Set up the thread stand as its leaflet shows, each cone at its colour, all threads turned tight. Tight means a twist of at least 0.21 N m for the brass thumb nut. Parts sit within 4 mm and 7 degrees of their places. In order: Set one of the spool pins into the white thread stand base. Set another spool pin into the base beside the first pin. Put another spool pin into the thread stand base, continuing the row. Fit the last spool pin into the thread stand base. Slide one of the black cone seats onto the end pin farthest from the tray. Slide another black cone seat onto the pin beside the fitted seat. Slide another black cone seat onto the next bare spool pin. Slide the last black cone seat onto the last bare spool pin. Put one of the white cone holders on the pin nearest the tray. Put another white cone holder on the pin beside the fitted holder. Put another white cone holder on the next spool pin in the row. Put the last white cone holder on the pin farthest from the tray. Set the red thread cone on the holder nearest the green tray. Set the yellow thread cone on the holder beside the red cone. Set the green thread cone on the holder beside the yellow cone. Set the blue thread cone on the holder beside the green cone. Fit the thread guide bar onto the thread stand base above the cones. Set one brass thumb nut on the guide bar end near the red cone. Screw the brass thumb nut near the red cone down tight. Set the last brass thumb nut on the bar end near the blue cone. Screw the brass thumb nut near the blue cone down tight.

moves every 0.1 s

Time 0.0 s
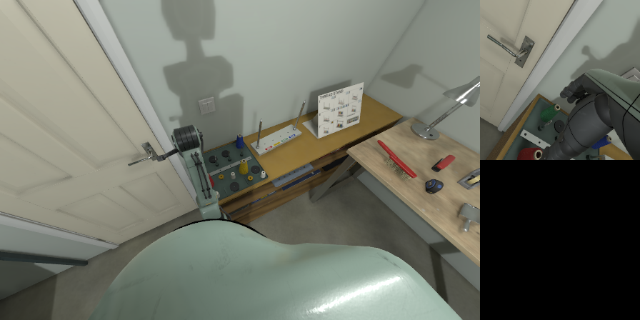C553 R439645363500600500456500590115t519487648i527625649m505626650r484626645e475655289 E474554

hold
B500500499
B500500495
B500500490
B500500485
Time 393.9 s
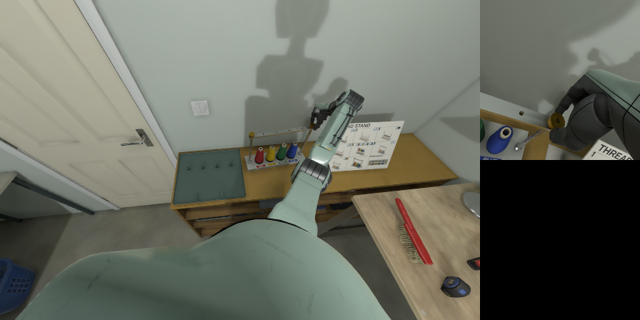C553 R597646420499600503506497600013t516534649i522579650m508554584r487551574e553612320 E524554

Rt505496500i499504500
Rt503496500i500505500
Rt495498500i505503500
Rt487502500i513498500
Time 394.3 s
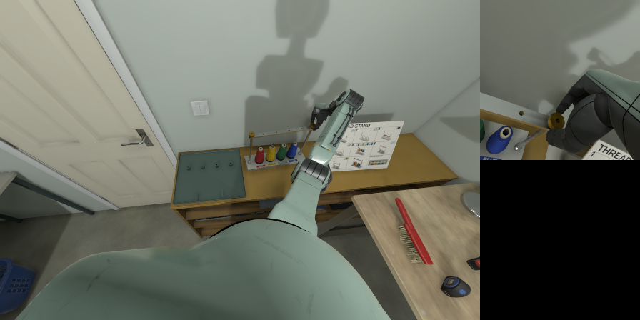C553 R597645420499600503506497600019t519530649i522583650m508554584r487551574e553612320 E524554

Rt482507500i517493500
Rt485509499i515491499
Rt493510499i506491499
Rt502510500i498491499
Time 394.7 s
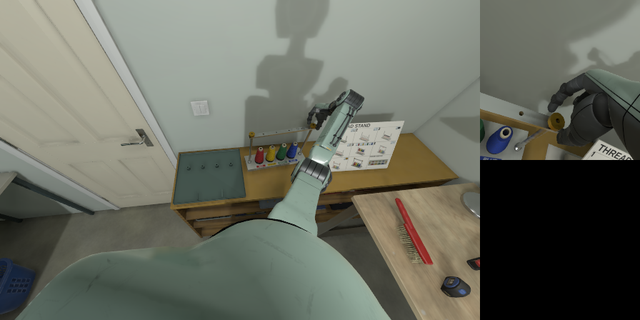C553 R597645420499600503506497600006t501538649i540575650m508554584r487551574e553612320 E524554

Rt507510499i494490498
Rt509506500
Ri495494498
Rt509504500i494495498
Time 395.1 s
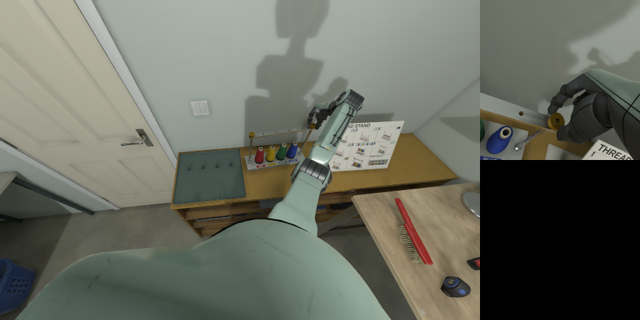C553 R597645420499600503506497600002t504541649i537572650m508554584r487551574e553612320 E524554

Rt510504499i493496498
Rt512503499i492496498
Rt514503499i492496498
Rt516504499i492495498
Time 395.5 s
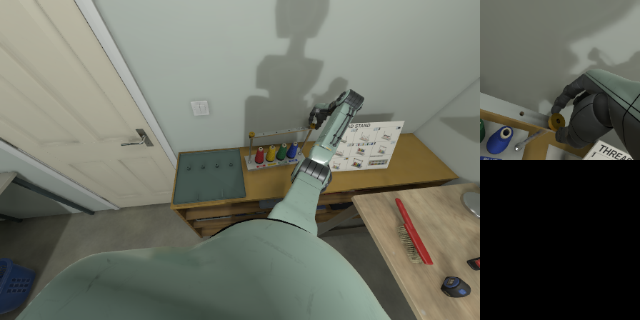C553 R597645420499600503506497600007t506538648i530576650m508554584r487551574e554612320 E524554

Rt516506499i493494498
Ri494493498
Rt510508498
Rt509503499i497497499
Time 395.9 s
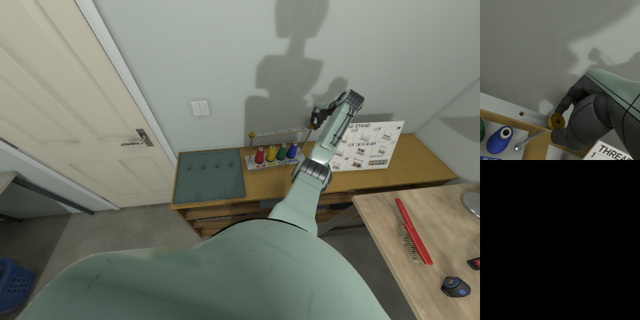C553 R597645420499600503506497600012t514535649i522579650m508554584r487551574e554612320 E524554

Rt507497500i499503500
Rt506495500i499505499
hold
hold
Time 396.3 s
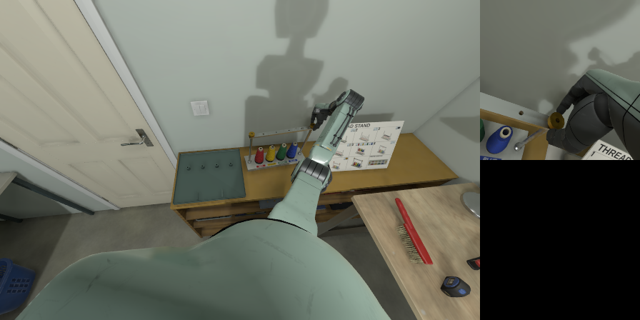C553 R597645420499600503506497600018t521531649i521583649m508554584r487551574e554612320 E524554

Ri500501500
hold
hold
Rt498499500i499499500m500499504r500498504
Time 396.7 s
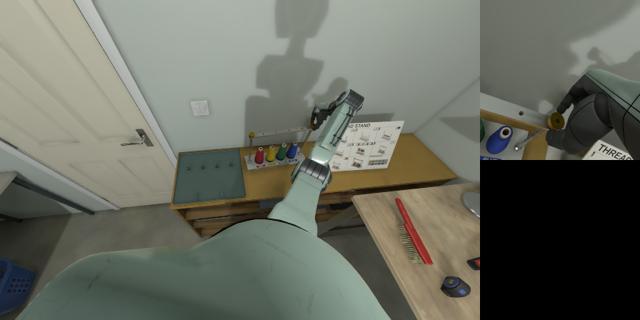C553 R597645420499600503506497600020t521530648i521584649m508554584r487551574e553612320 E524554

Rm500498505r500498505
Rm500500502
Rt500497501i500503501m500501502
Rt500486502i500516503m499501516
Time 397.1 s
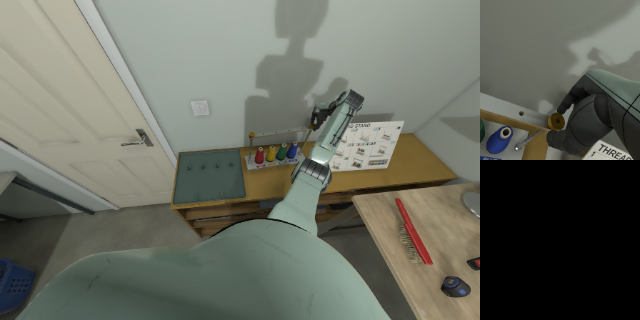C553 R597645420499600503506497600020t519529649i520584650m508553587r487549579e553612320 E524554

Rt500476502i506528502m498518546
Rt500466499i507530500m497551559
Rt501473498i507520498m499563544r500499501
Ri506511498m502549518
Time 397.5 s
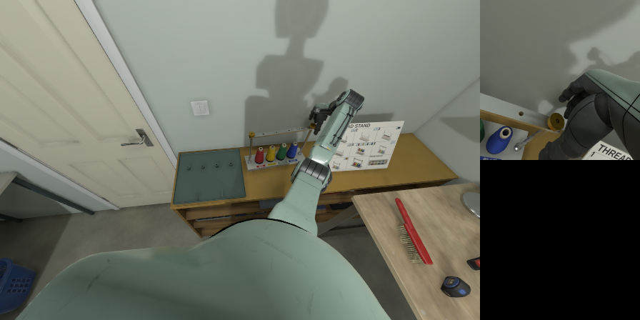C553 R597645420499600503506497600089t519496650i526616651m505593647r487549579e554612320 E524554

R500502500t500491498i504508498m503525502
Ri503504499m502516500
Ri501503500
Ri500502500
